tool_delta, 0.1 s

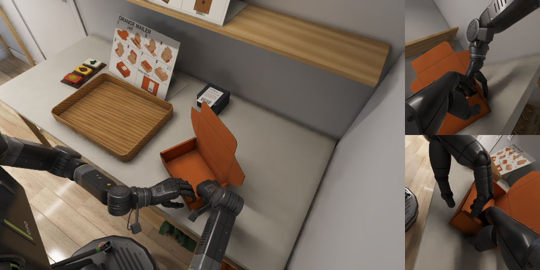R 15 877 385, 0 100 0, -46 0 89, 7, tips 13 36 123, 21 58 125, 4 59 124, -12 61 121, -27 62 109. L -51 824 364, 57 82 9, -75 56 -35, 34, tips 15 -24 125, 22 -77 126, 4 -69 126, -13 -70 121, -28 -73 109. Base. Camera 894, 1 78 62, 100 -1 0

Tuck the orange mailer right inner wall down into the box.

R499501500500500500493t502503499i500499499m500498499r500501500l500500500 L493509517495498500486t500501500i499509500l500500500 B500500500
